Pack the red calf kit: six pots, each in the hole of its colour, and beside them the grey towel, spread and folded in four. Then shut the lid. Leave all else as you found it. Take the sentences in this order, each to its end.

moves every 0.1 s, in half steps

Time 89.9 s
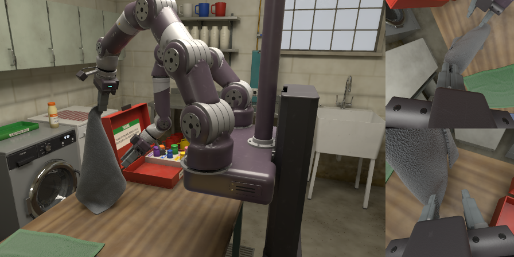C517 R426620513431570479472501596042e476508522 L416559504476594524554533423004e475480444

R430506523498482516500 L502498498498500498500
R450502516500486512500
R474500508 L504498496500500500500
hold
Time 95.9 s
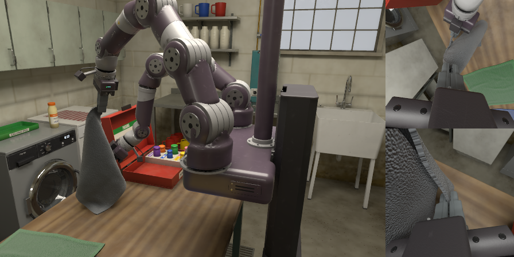C517 R406625512429568485469488594006e468519517 L416559499477595522550531419004e476479443

R540472510532510492500 L512500454492516502500
R540472512528508492500 L512502452492518502500
R540472514526504492500 L512502452490518502500
R542470512524500494500 L516504452490518502500
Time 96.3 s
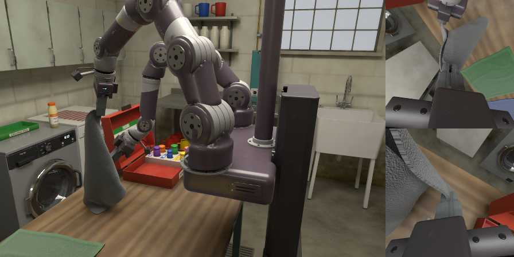C517 R413620515432573501472472592003e473509511 L418560490477595520539527412004e479476438

R548468510520498494500 L520506450492518502500
R550464506516494490500 L524506450490516500500
R552466500512490486500 L528506454490516498500
R552466500510488484500 L530508456490516496500
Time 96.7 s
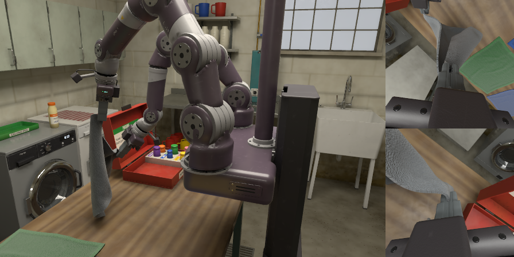C517 R424612516437577507465463586003e479500510 L423562480479596516527522406004e482473433

R554466498510486480500 L530510456488516494500
R556464496510486478500 L532510454488516494500
R558462494508484478500 L534510454490516494500
R562462492508482478500 L538512452490516494500
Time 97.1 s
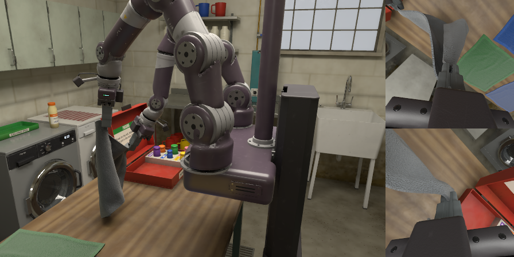C517 R436605516449586507451464579003e489488509 L430564470485598511516513402004e485471429

R564462491508482478500 L540512454490516494500
R564462489506484478500 L540512456492516492500
R564464489504484478500 L542512456492516492500
R564466489504482478500 L544514458492516492500e514490488
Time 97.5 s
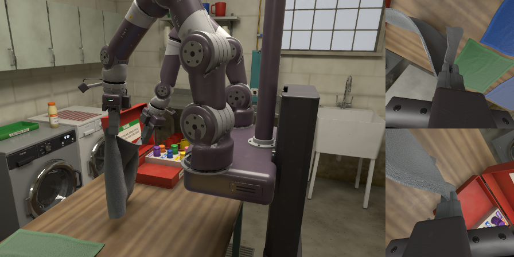C517 R451596514464593505434471569003e500479507 L439568458492600506503506400004e489470425

R564468487504482478500 L544514458492516492500
R562472486502482478500e546474490 L544514460492514492500
R560474484502482478500e548482490 L548514462492512492500
R560474482500482478500 L552514464494512490500e514492490
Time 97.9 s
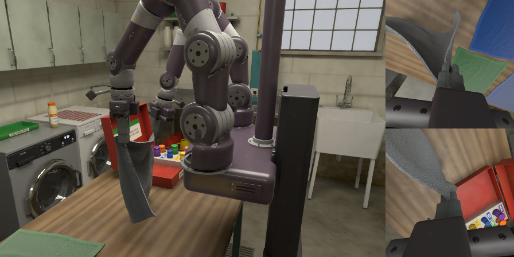C517 R464589511478598503421481559003e510472505 L449572450498600501493501400003e493469422

R562476482500482476500e538482492 L552514464494510490500
R562478482500482476500 L550516466494510490500
R560478482498482478500e526496496 L550516468494512490500e510496494
R560478482498482478500e532490494 L550512470494512490500
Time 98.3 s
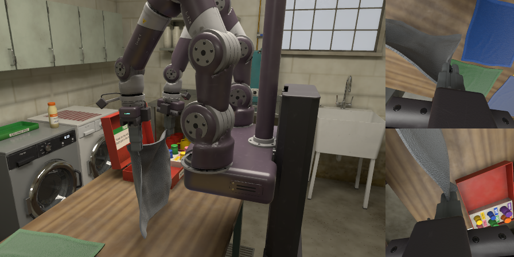C517 R477584507494600500412495548003e519469503 L460575442505600496484497401003e496468420

R562480482498482476500e534494494 L550514470494510490500
R562480482498482476500e532496494 L544512472496508490500e510500496
R558480482498484478500e528494494 L538510478496508492500e504496498
R550482486498486482500 L530508482496506494500e504498500
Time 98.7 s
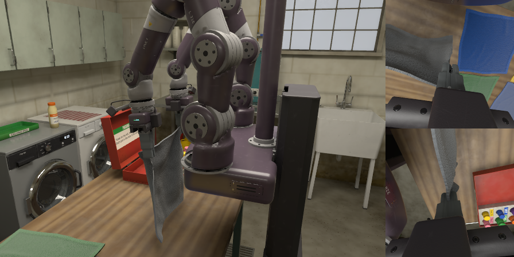C517 R489581504509600500408508537003e526467502 L469578437511599493478496403003e498467418

R540486490498488484500 L520506488498506496500e504500498
R522492494 L510502494e502500500
L504500498e500500500
Le500500502
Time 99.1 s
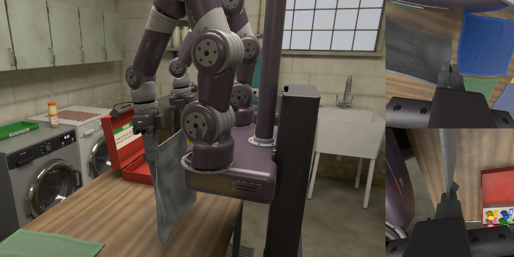C517 R494579502516599500407515533003e528467502 L472579436513599492476495403003e499467418

hold
hold
hold
hold
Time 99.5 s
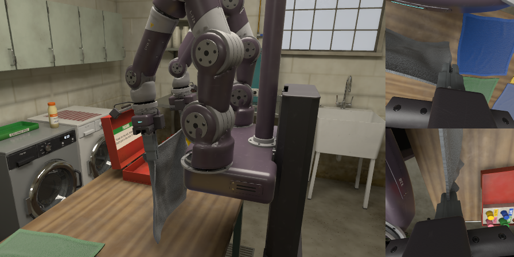C517 R494579502516599499407515533003e528467502 L472579436513599492476495403003e499467418

L500500500
hold
hold
L500498500
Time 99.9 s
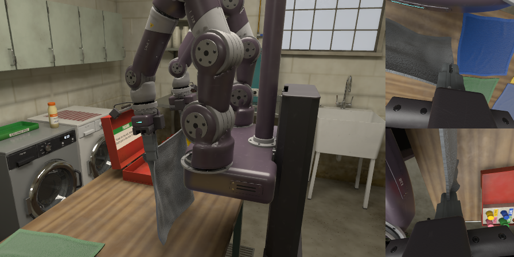C517 R494579502515599500407515533003e528467502 L471579436513599492476495403003e499467418

hold
hold
hold
hold
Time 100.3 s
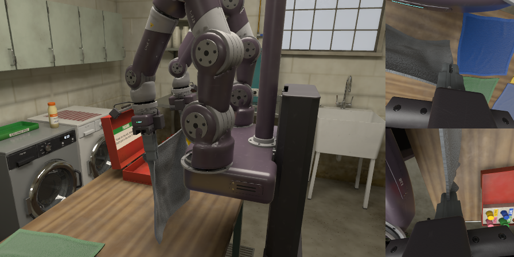C517 R494579502515599500407515533003e528467502 L471579436513599492476495403003e499467418

hold
hold
hold
hold
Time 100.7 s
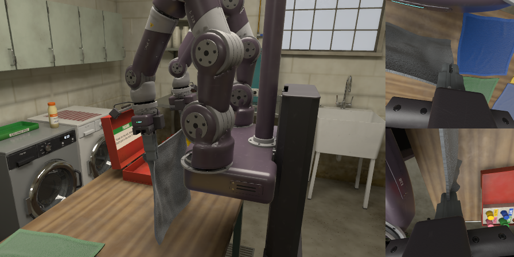C517 R494579502515599500407515533003e528467502 L471579436513599492476495403003e499467418

hold
hold
hold
hold
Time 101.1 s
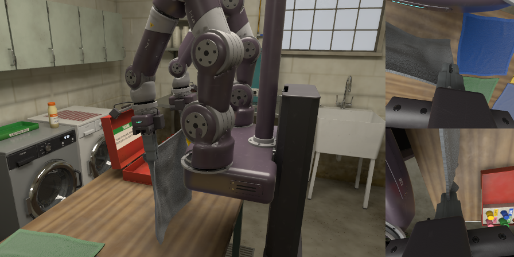C517 R494579502515599500407515533003e528467502 L471579436513599492476495403003e499467418

hold
hold
hold
hold
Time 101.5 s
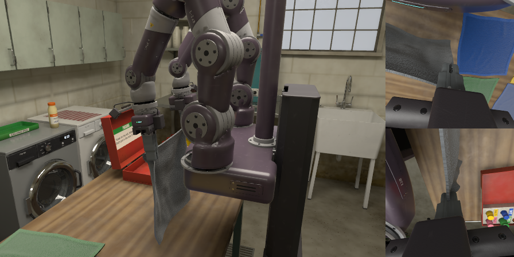C517 R494579502515599500407515533003e528467502 L471579436513599492476495403003e499467418

hold
hold
hold
hold
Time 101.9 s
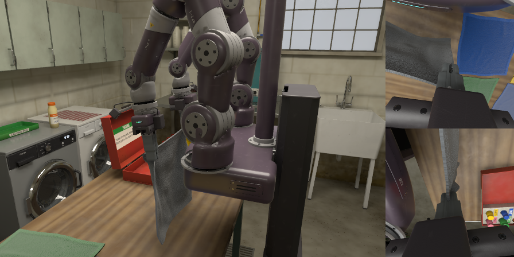C517 R494579502515599500407515533003e528467502 L471579436513599492476495403003e499467418

hold
hold
hold
hold
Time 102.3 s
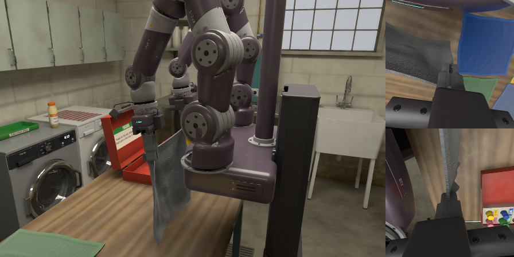C517 R494579502515599500407515533003e528467502 L471579436513599492476495403003e499467418

hold
hold
hold
hold
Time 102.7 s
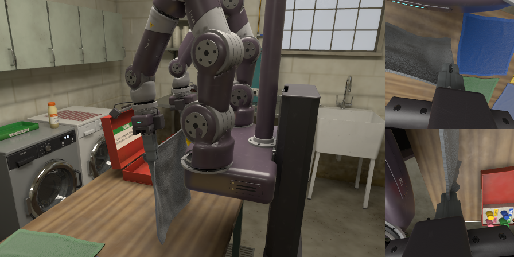C517 R494579502515599500407515533003e528467502 L471579436513599492476495403003e499467418

hold
hold
hold
hold
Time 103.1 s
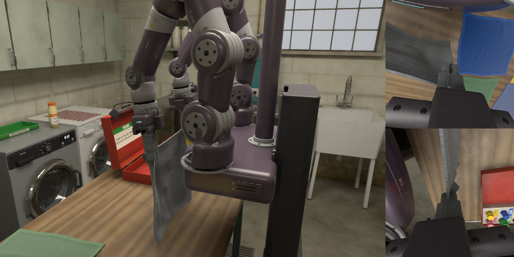C517 R494579502515599500407515533003e528467502 L471579436513599492476495403003e499467418

hold
hold
hold
hold
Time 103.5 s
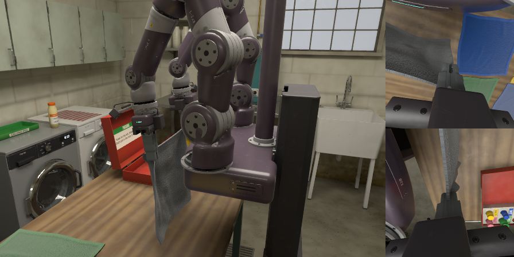C517 R494579502515599500407515533003e528467502 L471579436513599492476495403003e499467418

hold
hold
hold
R482520506500500502500 L482522506502500502500
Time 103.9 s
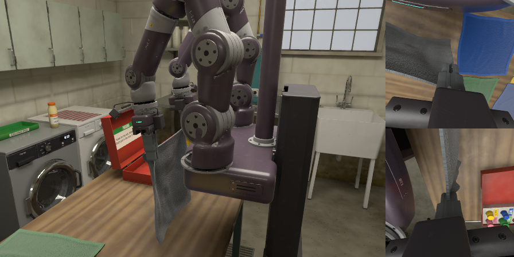C517 R494579502515599500407514533003e528467502 L471580436512599492476495403003e499467418

R460544512500502506500 L460544514504498504500
R442562518500504510500 L442562520504496508500
R432574523500506512500 L432572525506496510500
R430576525502506512500 L432576525506496510500
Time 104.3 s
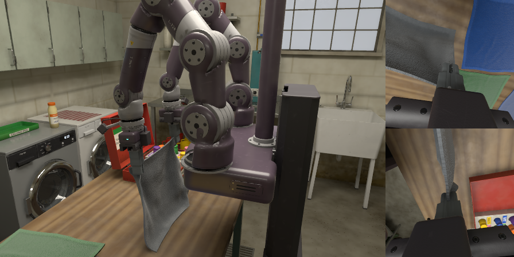C517 R481595506509600499407509536003e510473504 L458594440508600496479497402003e482474427

R432576525502506512500 L436578523506496510500
R436576523502506510500 L438578520504498508500
R436578523502506506500 L438578520502498506500
R434578523500508506500 L438578522502496506500
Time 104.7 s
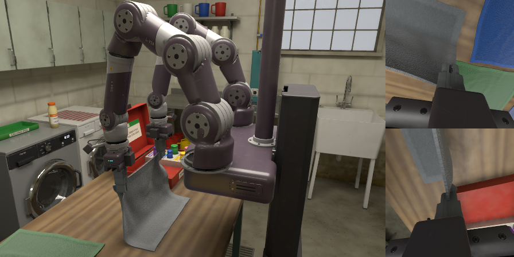C517 R468610511505600500408505540003e490486508 L446610445505600497481498402003e464487435

R436578523500508506500 L436578523
R436576523502508506500 L438578520502498506500
R434576525502508506500 L438578520504496506500
R434572525502506506500 L434574521
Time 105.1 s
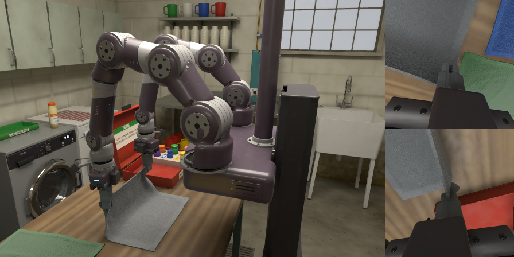C517 R452630516502600500411502546003e476503512 L429629450502600499484500401003e451504440

R430566525502506506500 L430568523502498506500
R430556525502508506500 L432558523
R432550527502508506500 L432550523502498506500
R432542527502508508500 L430540523504498508500
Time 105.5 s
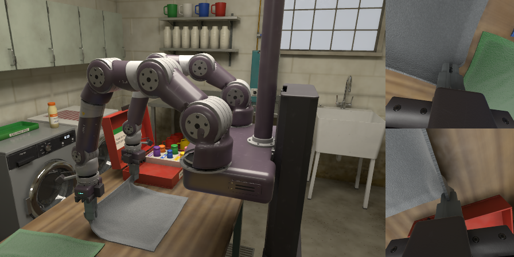C517 R436643522500600500413499550003e468519515 L414642455500600500485500401003e442521442

R430538527502508508500 L430536523504498508500
R428538527500508506500 L428536523502498508500
R430536527500508506500 L428536523502498506500
R440530522502506506500 L438530520502498506500
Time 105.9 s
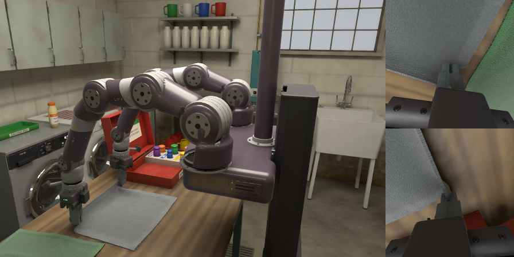C517 R421651527496600501417496555003e464534518 L398650461496600502486501401003e438535443

R454522518502506506500 L452522514
R476510510 L476508506
L494502502
hold
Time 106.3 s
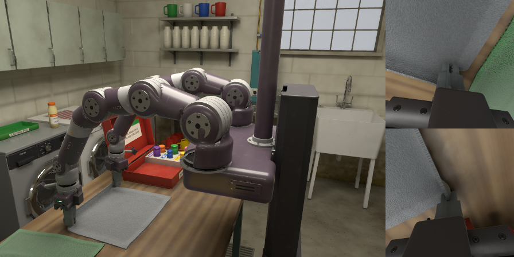C517 R416654529494600501418494557003e463541519 L393652462494600502486501401003e437541443

hold
L500502498
R500498500500500502540 L500502498502500502540
R502498500500500502540 L502502498502498502540
